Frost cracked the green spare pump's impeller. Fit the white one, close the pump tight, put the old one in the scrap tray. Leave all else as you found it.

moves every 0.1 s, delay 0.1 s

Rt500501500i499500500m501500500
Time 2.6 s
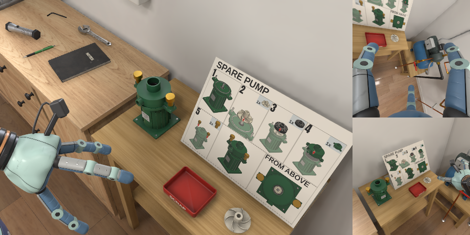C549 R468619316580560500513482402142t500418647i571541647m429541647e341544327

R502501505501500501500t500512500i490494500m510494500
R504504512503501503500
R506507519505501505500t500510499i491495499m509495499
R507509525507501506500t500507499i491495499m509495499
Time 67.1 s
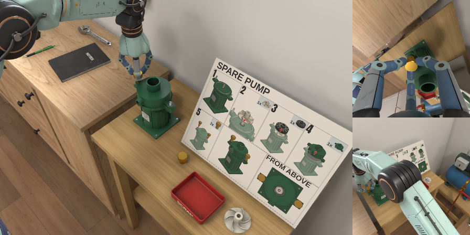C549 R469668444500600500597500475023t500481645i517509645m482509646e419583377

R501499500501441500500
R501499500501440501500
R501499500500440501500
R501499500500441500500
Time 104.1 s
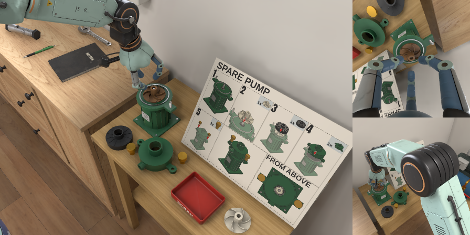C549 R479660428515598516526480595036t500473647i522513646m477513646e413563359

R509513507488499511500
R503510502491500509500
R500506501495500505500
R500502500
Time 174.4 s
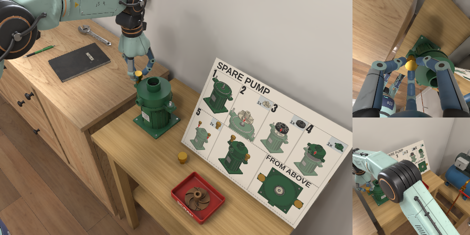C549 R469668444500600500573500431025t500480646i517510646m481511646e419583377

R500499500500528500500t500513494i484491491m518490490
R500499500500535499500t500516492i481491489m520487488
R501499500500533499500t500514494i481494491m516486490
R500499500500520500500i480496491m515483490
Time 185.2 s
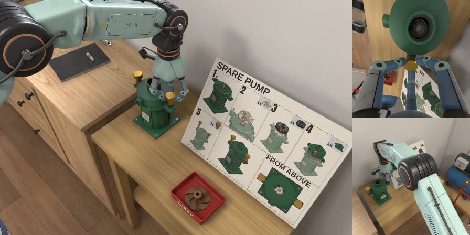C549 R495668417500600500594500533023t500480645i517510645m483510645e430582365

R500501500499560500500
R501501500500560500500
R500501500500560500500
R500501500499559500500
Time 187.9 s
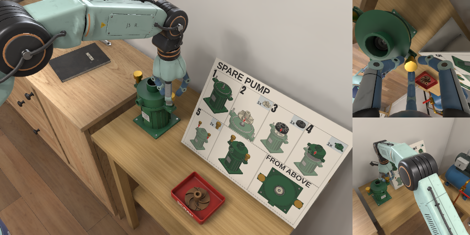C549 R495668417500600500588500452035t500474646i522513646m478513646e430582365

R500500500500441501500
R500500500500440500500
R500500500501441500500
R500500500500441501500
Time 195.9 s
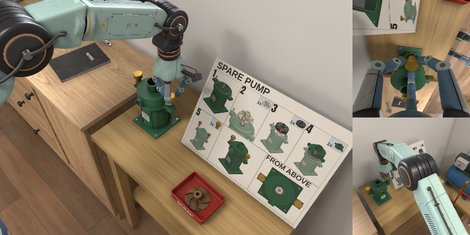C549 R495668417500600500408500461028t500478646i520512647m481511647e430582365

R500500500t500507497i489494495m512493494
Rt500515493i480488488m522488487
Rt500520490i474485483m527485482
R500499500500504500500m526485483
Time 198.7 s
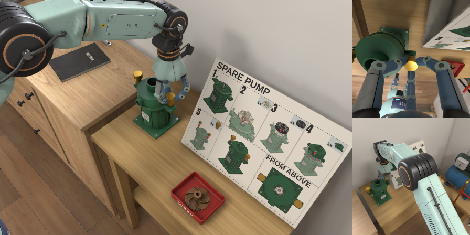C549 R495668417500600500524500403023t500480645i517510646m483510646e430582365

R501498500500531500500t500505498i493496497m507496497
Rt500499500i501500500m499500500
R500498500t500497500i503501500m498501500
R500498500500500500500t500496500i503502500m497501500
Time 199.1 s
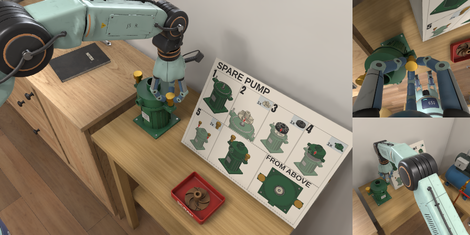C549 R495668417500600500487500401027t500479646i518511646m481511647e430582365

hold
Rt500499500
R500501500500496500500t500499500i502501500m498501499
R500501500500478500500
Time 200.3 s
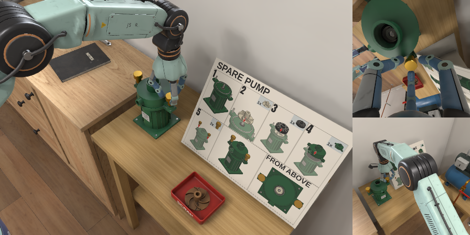C549 R495668417500600500599500483036t500474647i523513646m477513647e430582365

R500500500500440500500
R500500500500441501500
R500500500500441501500
R500500500500440500500
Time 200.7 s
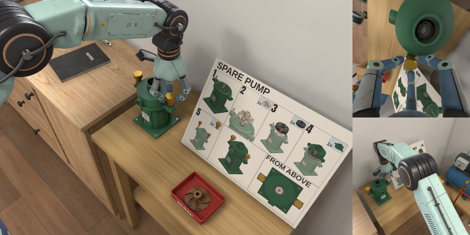C549 R495668417500600500575500566036t500474647i523513646m477513647e430582365

R500500500501441500500
R500500500500441501500
R500500500500440500500
R500500500501441500500
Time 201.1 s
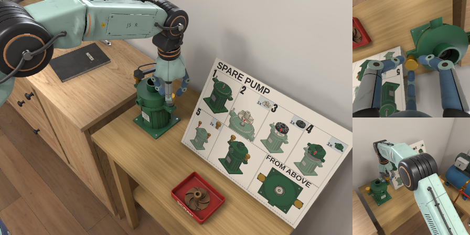C549 R495668417500600500495500600036t500474647i523513646m477513647e430582365

R500500500500441500500
R500500500500440500500
R500500500500440501500
R500500500500440501500
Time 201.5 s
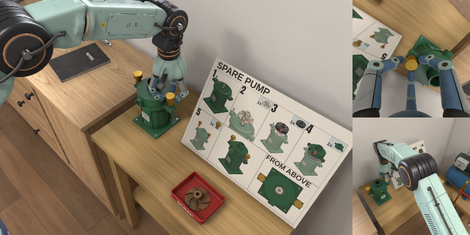C549 R495668417500600500420500560036t500474647i523513646m477513647e430582365

R500500500501441500500
R500500500501444500500
R500501500500450500500t500505500i496498500m504498500
R500501500500470500500
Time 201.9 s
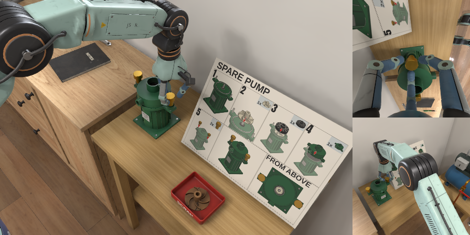C549 R495668417500600500402500478036t500474647i523513646m477513647e430582365

R500500500500489500500t500505500i496498500m505498500
Rt500504500i496498500m504498500
Rt500501500i499499500m501499500
Rt500507497i491495496m510495495
Rt500514493i483490490m518490490
Rt500518491i478487487m523487486
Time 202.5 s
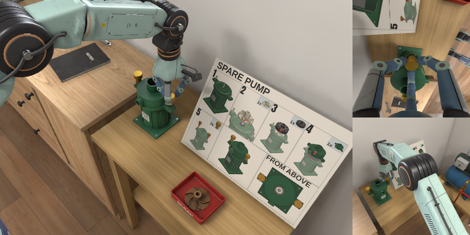C549 R495668417500600500408500461026t500480647i519511647m482510647e430582365

R500499500500504500500t500514493i482489490m519489489
R500499500500522500500t500513494i483490491m518490490
R500499500500542500500
R500499500500553499500t500514493i481490489m518489489
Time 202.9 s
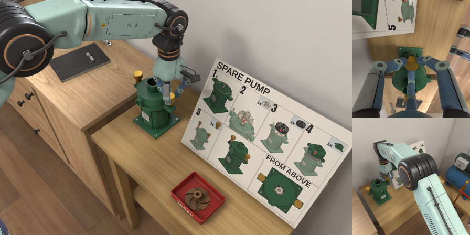C549 R495668417500600500403500474024t500481646i518510646m483510646e430582365

R500499500500558499500t500516492i478489488m521487488
R500499500500559500500t500518490i476488485m523486485
R500499500500560500500t500519489i475487484m524486484
R500499500499560500500t500519490
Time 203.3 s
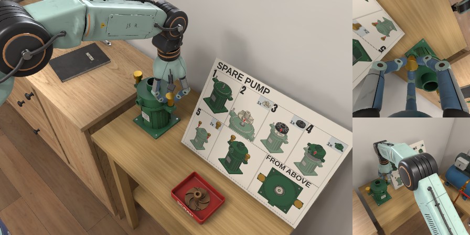C549 R495668417500600500416500554023t500481646i518510646m483510646e430582365

R500499501499559500500
R500499501500559500500
R500499501500560500500
R500499501500560500500
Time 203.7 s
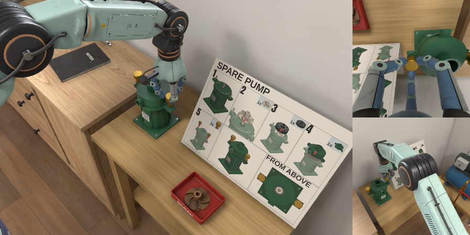C549 R495668417500600500489500599023t500481646i518510646m483510645e430582365

R500499501499560499500
R500499501499560499500
R500498501500559500500
R500498501500559500500
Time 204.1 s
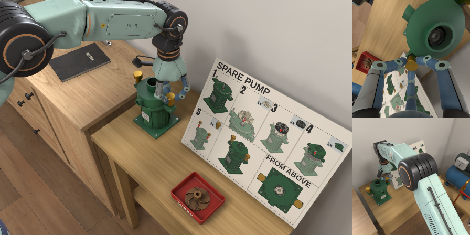C549 R495668417500600499571500570023t500481646i518509645m483509646e430582365

R501498501500560499500
R501498501500560499500i475488485m524486485
R501498501500560499500
R501498501500560500500
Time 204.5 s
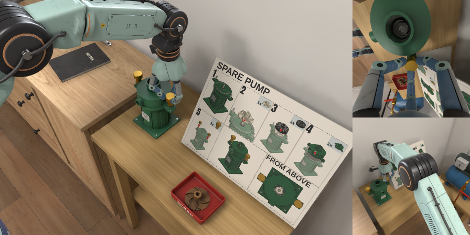C549 R495668417500600500599500490023t500481646i518510645m483509646e430582365

R501498500500560500500
R501498500499560499500
R501498500499559499500
R501498500500556499500
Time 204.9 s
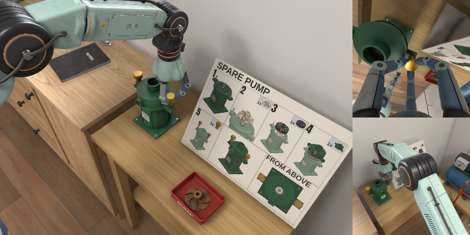C549 R495668417500600500554500416023t500481646i517510645m482509646e430582365

R501498500500550500500t500515493i482490490m520490489
R500498500500531500500t500505498i493496497m507496497
R500497500t500499500i501500500m499500500
Rt500497500i502501500m497501500
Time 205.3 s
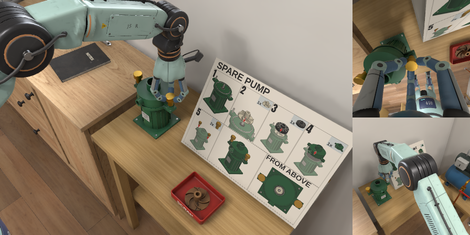C549 R495668417500600500488500401024t500481646i518510646m482510646e430582365

Rt500496500i503502500m497501500
hold
Ri501501500m498501500
R500501500500497500500t500498500i501501500m499502500
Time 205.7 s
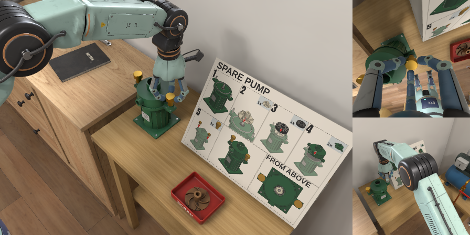C549 R495667417500600500487500401031t500476646i521512646m479511647e430582365

R500501500500479500500t500498500i501501500m499502500
R500500500500458500500i502501500
R500500500500446500500
R500500500500442500500
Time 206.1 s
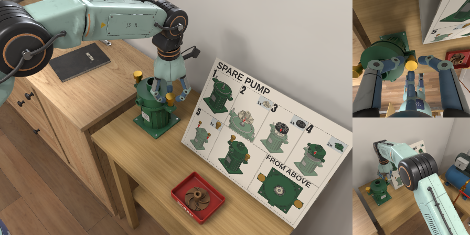C549 R495668417500600500518500402035t500474646i522513646m477513647e430582365

R500500500500441501500
R500500500500441501500i500500501
R500500500501441501500
R500500500501441501500t500499500
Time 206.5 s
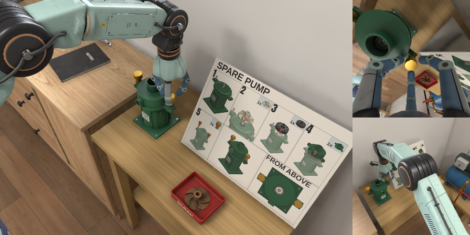C549 R495668417500600500587500451036t500474646i523514646m477513647e430582365

R500500499501440500500
R500500500500440500500
R500500500500441500500
R500500500500440501500
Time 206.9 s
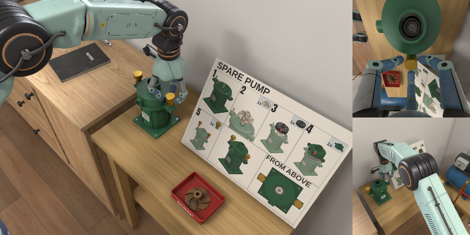C549 R495668417500600500593500537037t500473646i523514647m477513647e430582365

R500500500500441501500
R500500500501441500500
R500500500501440500500
R500500500500441500500
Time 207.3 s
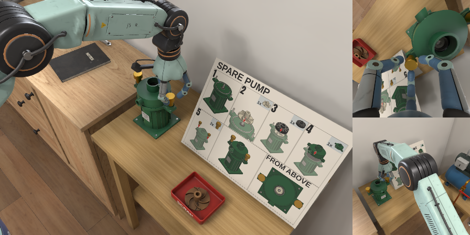C549 R495668417500600500529500596037t500473646i523514647m477513647e430582365

R500500500500441500500
R500500500500441500500
R500500500500440500500
R500500500500440501500
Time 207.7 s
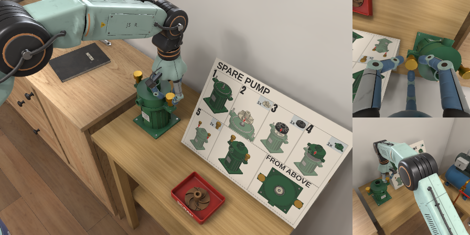C549 R495668417500600500444500583037t500473646i523514647m477513647e430582365

R500500500500441501500
R500500500501442500500
R500500500501443500500
R500501500500450500500t500504501i495497500m505498500
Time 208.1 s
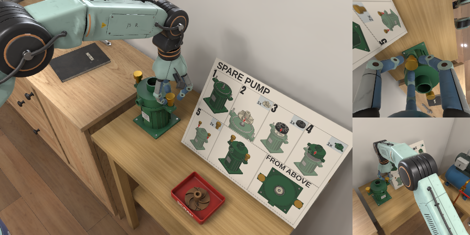C549 R495668417500600500400500508037t500473646i523514647m477513647e430582365

R500501500500469500500
R500500500500489500500t500505500i495497500m505497500
Rt500502499i498499499m501499499
Rt500506497i492495496m507496496
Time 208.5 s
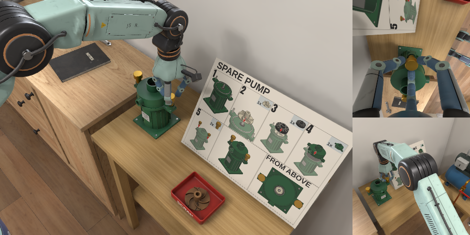C549 R495668417500600500408500461029t500477647i519511647m481511647e430582365

Rt500512495i484490491m516491492
Rt500517492i477486486m523487487
Ri477487486m523487487
R500499500500503500500t500516492m523487486
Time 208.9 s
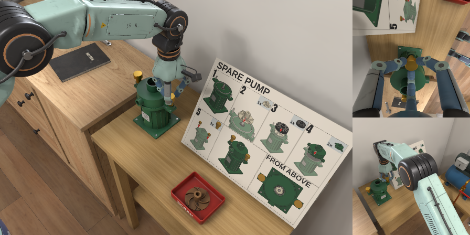C549 R495668417500600500408500461023t500481645i517510646m482510646e430582365

R500499500500519500500i477487485
R500499500500537500500t500517492i476487485
R500499500500550500500t500517491m523487485
R500499500500557500500t500518491i474487484m524486485
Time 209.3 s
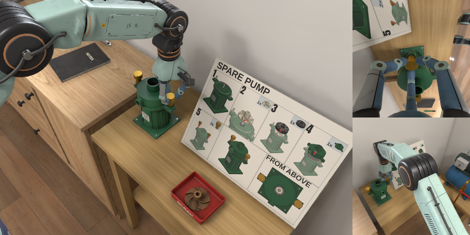C549 R495668417500600500400500497023t500481645i518509646m483510646e430582365

R500499500499560499500
R500499500499560499500
R500499501500560500500
R500499501500559500500
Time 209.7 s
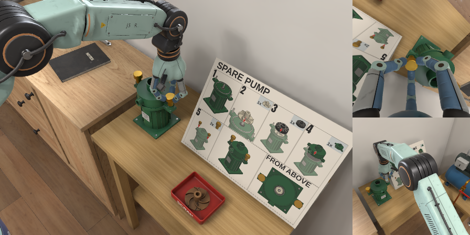C549 R495668417500600500435500576023t500481645i518509646m483510646e430582365

R500499500500559500500
R500499500500560500500
R500499501499560500500
R500499501499560500500
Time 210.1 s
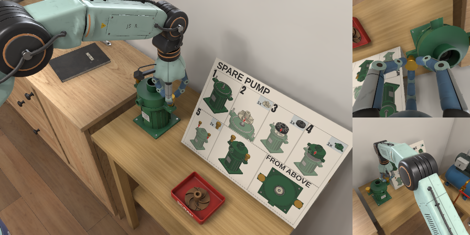C549 R495668417500600500518500598023t500481645i518509646m483510646e430582365

R500499501500560499500
R500499500500560499500
R500499500500559500500
R501499501500560500500
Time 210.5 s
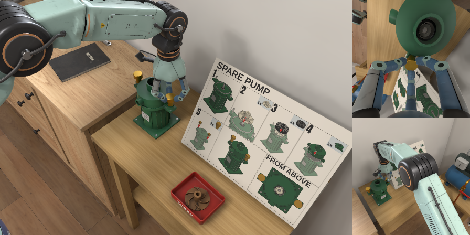C549 R495668417500600500588500548023t500480646i517509646m483510646e430582365

R501499501499560500500i474489484
R500499500499559500500
R500499500499560499500
R501498500500560499500
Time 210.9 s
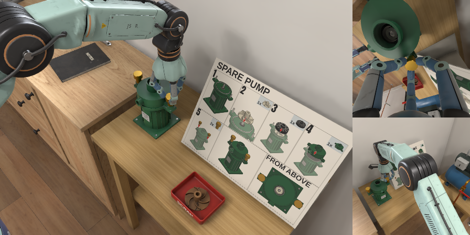C549 R495668417500600500593500462023t500480646i517510646m482509646e430583365

R500498500500560499500
R500499500500559500500
R500499500499559500500
R500498500499559500500
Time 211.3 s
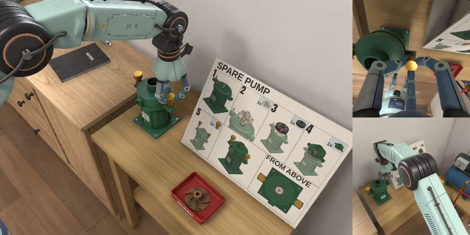C549 R495668417500600500529500404023t500481646i517510646m482510646e430582365

R500498500499555499500
R501498500500546499500
R501498500500528500500
R501498500500510500500i471492483m521481484
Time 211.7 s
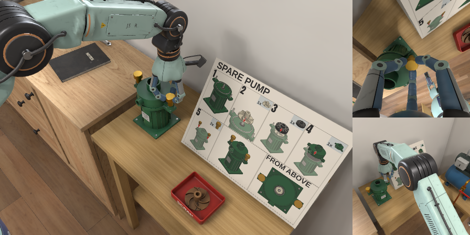C549 R495668417500600500457500410023t500481645i519507646m485514646e430582365

Ri471494484m521479484
hold
Ri470495484m520478484
hold
Rt500513493i478493488m518486488
Rt500505498i492499497m506494497
R499497500t500499500i501501500m499500500
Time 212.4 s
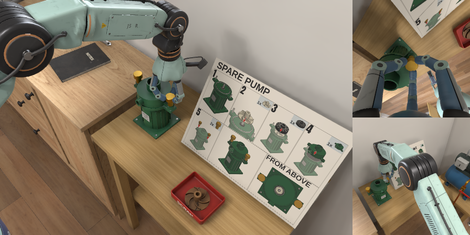C549 R495668417500600500454500411023t500481645i519506646m485515646e430582365

Rt500497500i503502500m498501500
Rt500496500i503502500m497501500
hold
Ri502502500m498501500
Rt500498500i501503500m497499500
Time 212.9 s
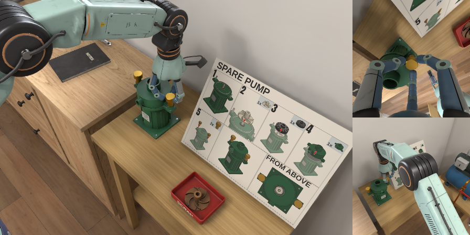C549 R495667417500600500454500411032t500477646i522509646m481516646e430582365

Rt500498501i501503500m497498500
R500501499500491500500t500498501i500503500m497498500
R500501500500475500500
R500500500500460500500t500499500m499499500
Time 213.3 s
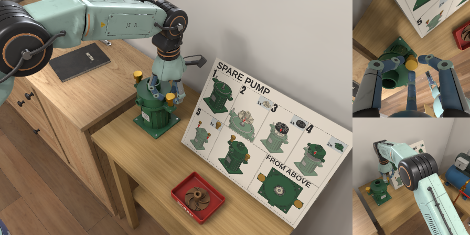C549 R495668417500600500463500407036t500474646i523512646m478514646e430582365

R500500500500449501500
R500500500500447501500t500499500
R500501500501453500500
R500500500501467500500t500505500i496498500m504497500
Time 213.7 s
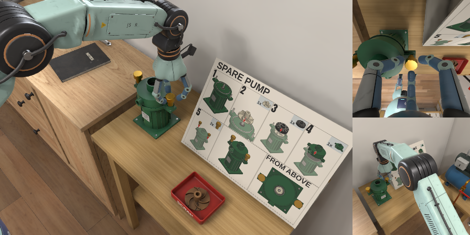C549 R495668417500600500535500406036t500474646i523513646m477514646e430582365

R500500500500485500500t500505500
Rt500505500
Rt500504500i496498500m504498500
Rt500502499i497499499m504498499
Rt500507497i491495496m510494495
